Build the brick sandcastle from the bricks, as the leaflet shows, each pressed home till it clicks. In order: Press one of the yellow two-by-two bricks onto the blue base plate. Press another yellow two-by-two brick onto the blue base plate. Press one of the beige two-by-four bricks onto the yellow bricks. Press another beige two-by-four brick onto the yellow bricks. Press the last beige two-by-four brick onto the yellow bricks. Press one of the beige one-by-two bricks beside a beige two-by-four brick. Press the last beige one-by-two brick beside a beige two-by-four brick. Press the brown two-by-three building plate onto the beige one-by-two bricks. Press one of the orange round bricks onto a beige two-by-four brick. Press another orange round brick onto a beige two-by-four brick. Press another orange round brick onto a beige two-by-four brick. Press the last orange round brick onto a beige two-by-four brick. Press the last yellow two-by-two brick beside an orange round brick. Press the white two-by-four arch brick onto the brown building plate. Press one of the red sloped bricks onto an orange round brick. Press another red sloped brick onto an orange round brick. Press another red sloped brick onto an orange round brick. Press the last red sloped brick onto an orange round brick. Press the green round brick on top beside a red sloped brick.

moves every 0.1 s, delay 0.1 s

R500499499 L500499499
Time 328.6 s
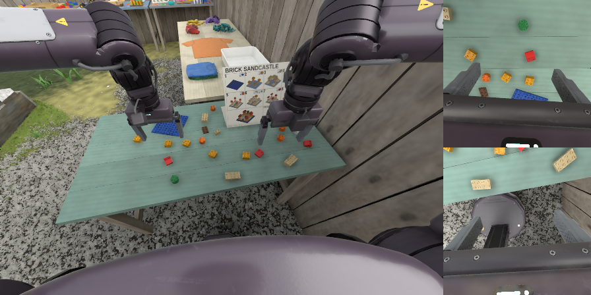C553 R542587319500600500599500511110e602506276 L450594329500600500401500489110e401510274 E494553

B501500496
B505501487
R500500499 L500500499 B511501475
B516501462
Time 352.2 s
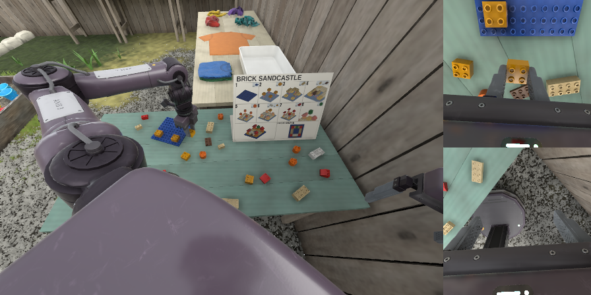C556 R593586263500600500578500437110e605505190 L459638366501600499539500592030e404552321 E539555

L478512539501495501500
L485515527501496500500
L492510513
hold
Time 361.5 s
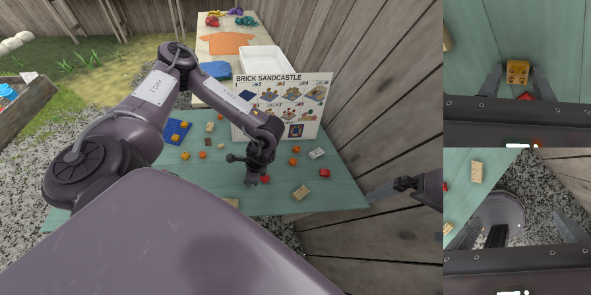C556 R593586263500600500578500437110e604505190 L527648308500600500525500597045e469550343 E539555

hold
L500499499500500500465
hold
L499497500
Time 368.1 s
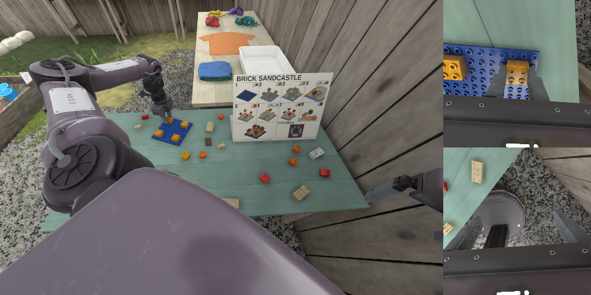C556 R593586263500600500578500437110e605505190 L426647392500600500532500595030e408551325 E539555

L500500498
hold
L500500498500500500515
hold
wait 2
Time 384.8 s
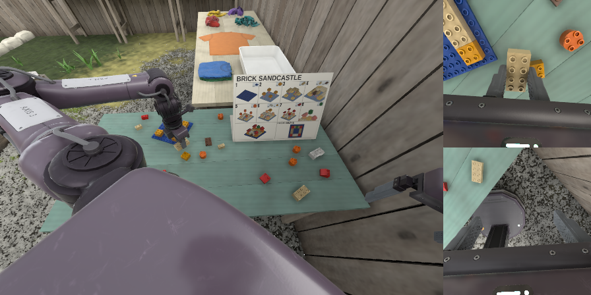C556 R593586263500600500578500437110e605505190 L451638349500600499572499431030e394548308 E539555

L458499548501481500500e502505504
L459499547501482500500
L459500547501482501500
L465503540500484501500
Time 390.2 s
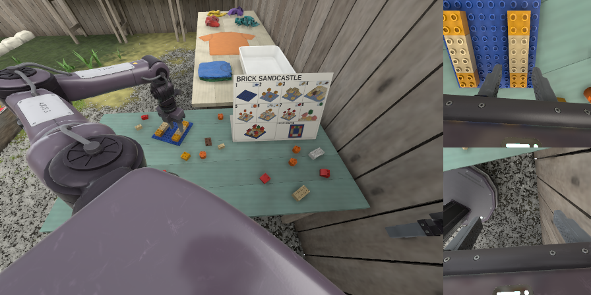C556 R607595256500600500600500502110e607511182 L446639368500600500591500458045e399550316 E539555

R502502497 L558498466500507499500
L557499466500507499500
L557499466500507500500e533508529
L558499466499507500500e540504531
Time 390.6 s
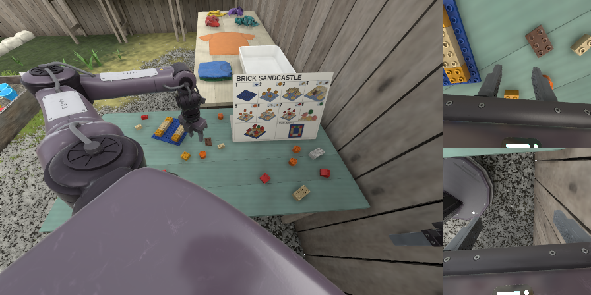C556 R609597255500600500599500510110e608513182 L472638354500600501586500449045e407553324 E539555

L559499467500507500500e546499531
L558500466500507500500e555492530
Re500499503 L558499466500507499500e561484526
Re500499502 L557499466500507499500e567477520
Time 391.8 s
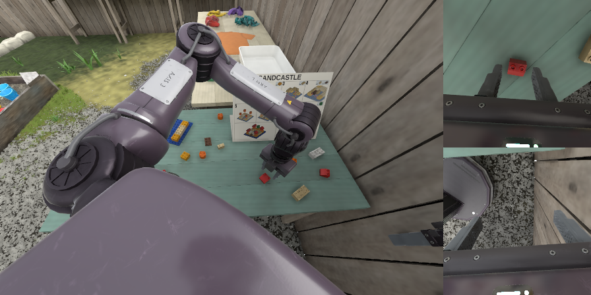C556 R608598255500600500599500510110e608513182 L549639310500600500565500424045e487540337 E539555

L554503468500507500500
L544504473500506500500
L531504481500504499500
L515502491
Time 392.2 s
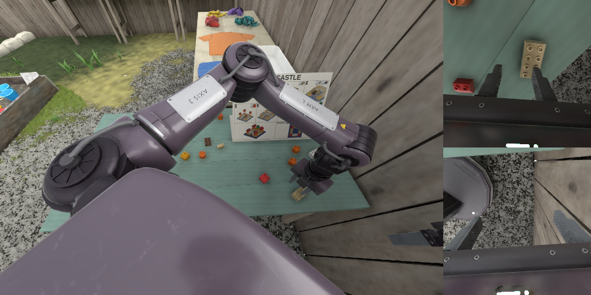C556 R608598255500600500599500510110e607513182 L573641297499600500557501418045e509544323 E539555

L503500498500501499500
hold
hold
hold
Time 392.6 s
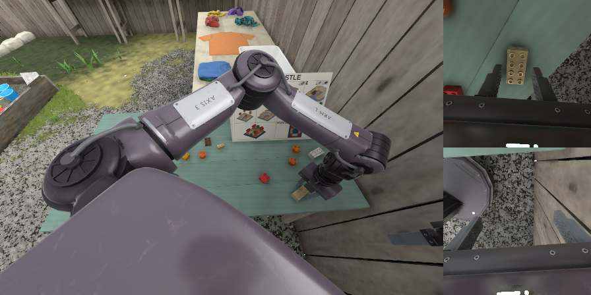C556 R608598255500600500599500510110e607513182 L577642295500600500555500417045e513545319 E539555

hold
L498499499
R498498499 L497499500
hold
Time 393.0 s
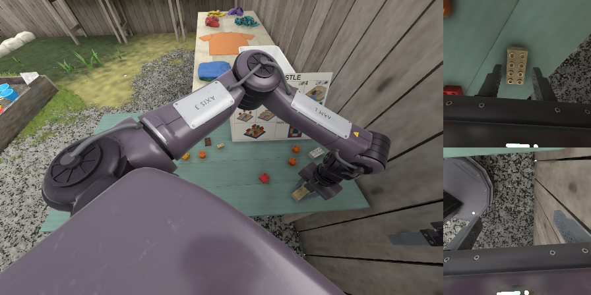C556 R608598255500600500599500510110e607513182 L577642295500600500555500417045e513545319 E539555

hold
hold
L497507499
L497514498
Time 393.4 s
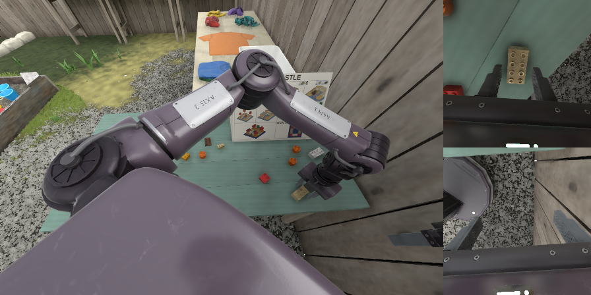C556 R608598255500600500599500510110e607513182 L577642295500600500555500417045e512545320 E539555

L497515499
L498511500
L499506500
hold
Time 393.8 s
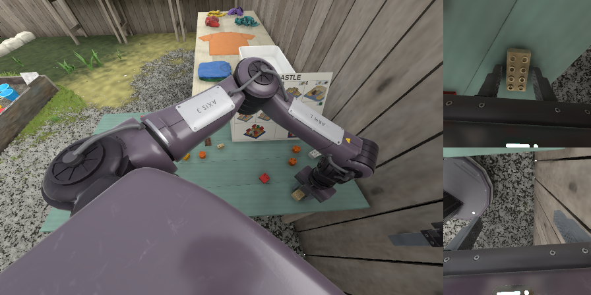C556 R608598255500600500599500510110e607513182 L576648294500600500555500417045e513548319 E539555

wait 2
L499499500500500500460
L499499500500500500460
L498499500500500500460
L498499500500500500460
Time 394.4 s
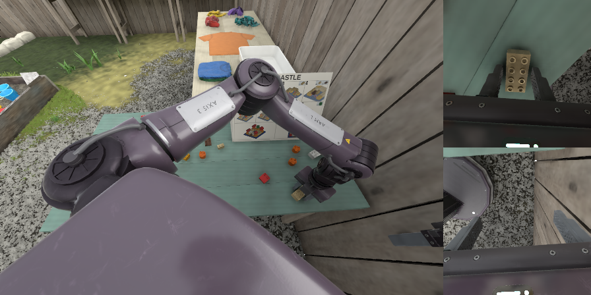C556 R608598255500600500599500510110e607513182 L576648294500600500555500417035e513548319 E539555

L499499500500500499469
hold
L499497500500500500500
L499492500
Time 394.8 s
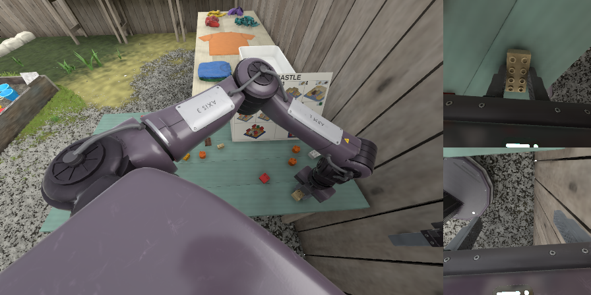C556 R608598255500600500599500510110e607513182 L576648295500600500555500417030e513548320 E539555

L492487503500497500500
L479485509500491500500
L463485517500485500500e470490527
L449487525500479500500e458491533
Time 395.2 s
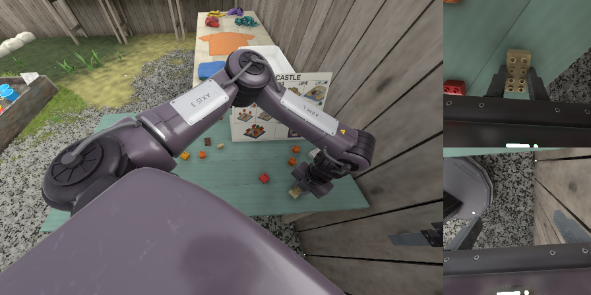C556 R608598255500600500599500510110e607513182 L570643298500600500563500422030e509546323 E539555

L441490529500475500500e448488534
L439491529500474500500e444486529
L438492529499474501500e442491523
L438494529499474501500e437497519
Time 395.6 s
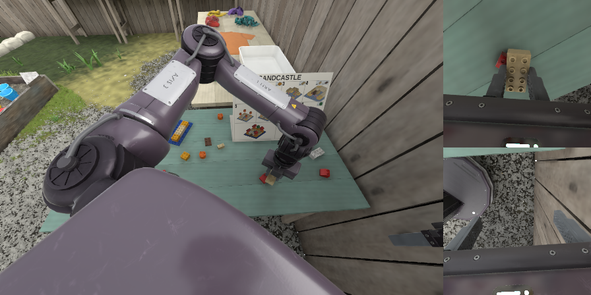C556 R608598254500600500599500510110e608513181 L545638310501600500587499451030e487540337 E539555

L439495529500474501500e436500513
L439495530500474501500e434500506
L439495530500473500500
L439496530500474500500
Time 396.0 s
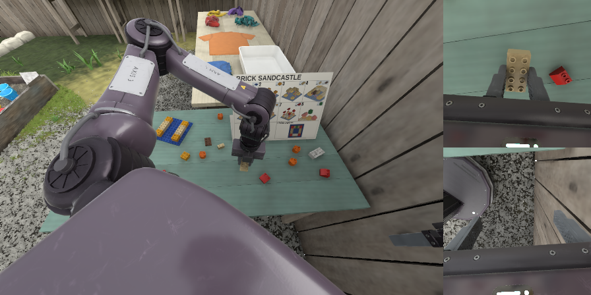C556 R608597254500600500599500510110e608513181 L518636323500600500599500489030e457539343 E539555

L439497530500474501500
L439498530500474501500
L439498529501474500500
L440499529501474500500
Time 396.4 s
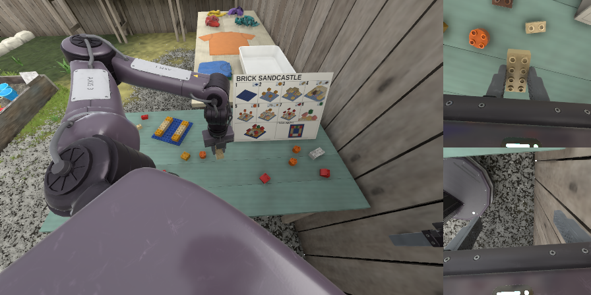C556 R609597254500600500599500510110e608513181 L492635336501600500596500529030e425544336 E539555

L440499529500474501500
L440500530500474501500
L443501528500475500500
L447502525500477500500
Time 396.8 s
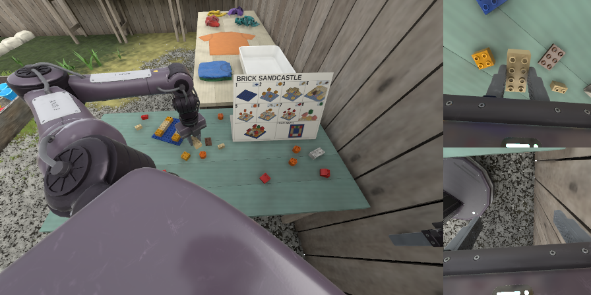C556 R609597255500600500599500510110e608513181 L465635349501600500576500565030e403552320 E539555

L449502524500478501500e484502480
L447502526501477501500e488494484
Re500498502 L445504527501476501500e491490487
L453508523501479501500e495492493
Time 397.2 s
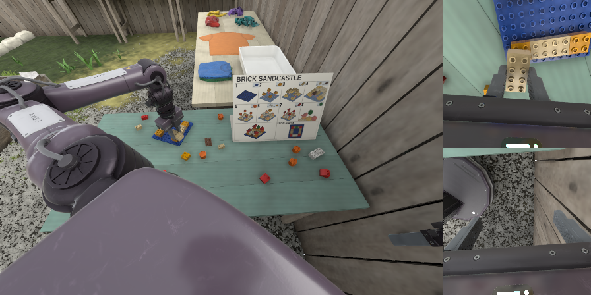C556 R609598255500600500599500510110e608513182 L442637360500600500549500587030e394554308 E539555

L467510516500485500500e499496498
L484506508500493500500
L496501502
L500499499501500501500
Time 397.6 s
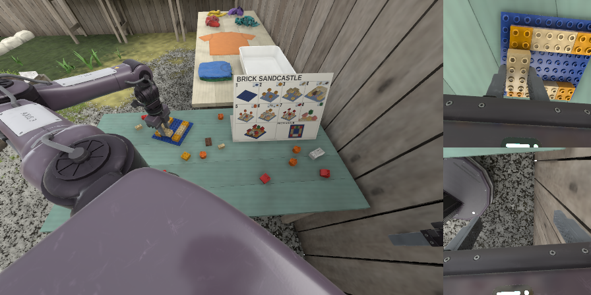C556 R609598255500600500599500510110e609513181 L430640366500600499532500595030e393551306 E539555

hold
hold
L501499499
hold
L502498499
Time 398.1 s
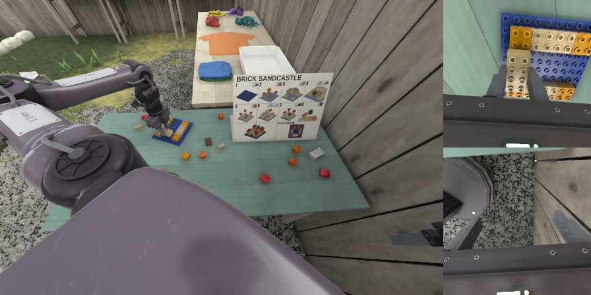C556 R609598255500600500599500510110e608513182 L430640366500600500532500595030e393551306 E539555

L503498499
hold
hold
hold
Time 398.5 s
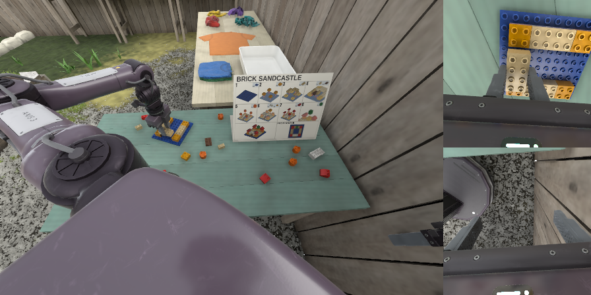C556 R609598255500600500599500510110e608513182 L430640366500600500532500595030e393551307 E539555

L500505498
L499510498
hold
L500501499
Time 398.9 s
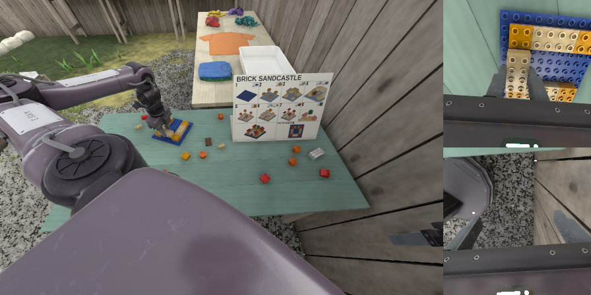C556 R609598255500600500599500510110e608513182 L430642366500600500532500595030e393551307 E539555

hold
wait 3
L499499499
hold
hold
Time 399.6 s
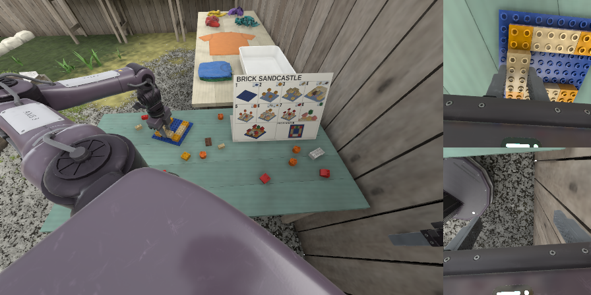C556 R609598255500600500599500510110e608513182 L430643366500600500532500595030e393551307 E539555

hold
L500504498
L500508498
L500508499
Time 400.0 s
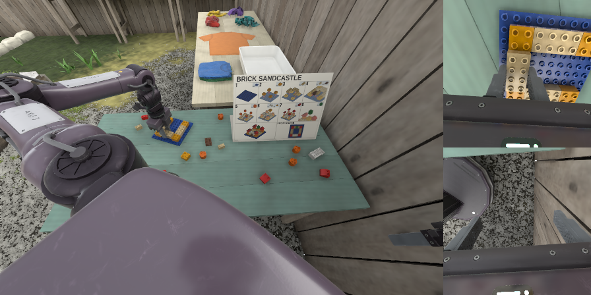C556 R609598255500600500599500510110e608513182 L430645366500600500532500595030e393551307 E539555

L500506500
L500506499
L500510499
L500513499
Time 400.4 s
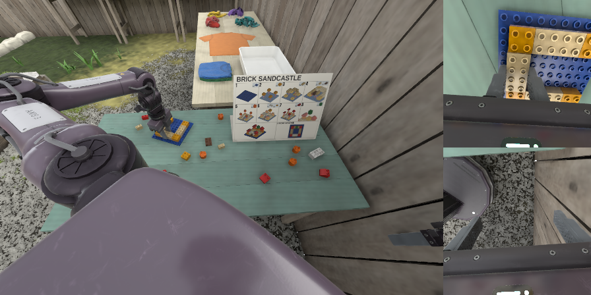C556 R609598255500600500599500510110e608513182 L430646367500600500532499595030e394551308 E539555

L500515499
L499511499
L499506499
L499504499
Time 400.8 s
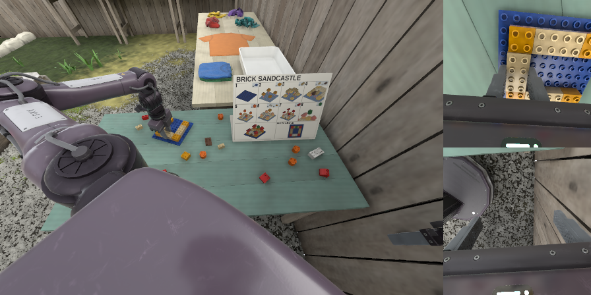C556 R609598255500600500599500510110e608513183 L430646367500600501532499595030e394551309 E539555

hold
hold
hold
L500500499
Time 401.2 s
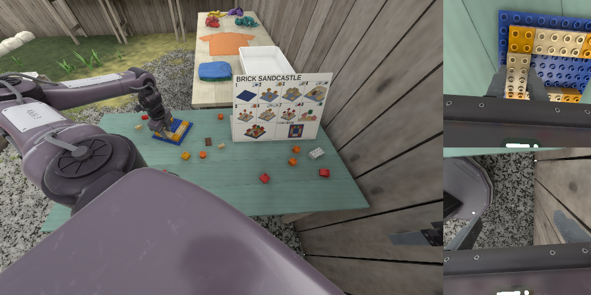C556 R609598255500600500599500510110e608513182 L430646367500600501532500595030e394551308 E539555

L500497499
hold
L500498499
L500501499
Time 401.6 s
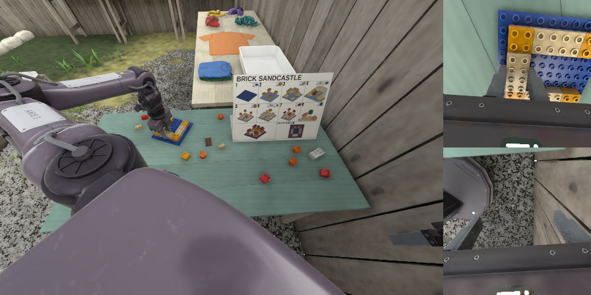C556 R609598255500600500599500510110e608513181 L430646366500600500532500595030e394551307 E539555

L500504499
L500506499
L500509499
L500512499
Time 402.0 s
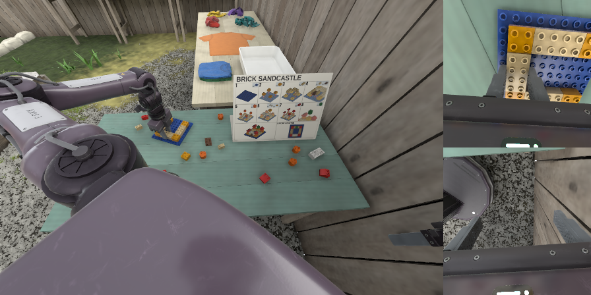C556 R609598255500600500599500510110e608513182 L430646367500600500532500595030e394551309 E539555

L500513499
L500507498
L500502498
L500500498
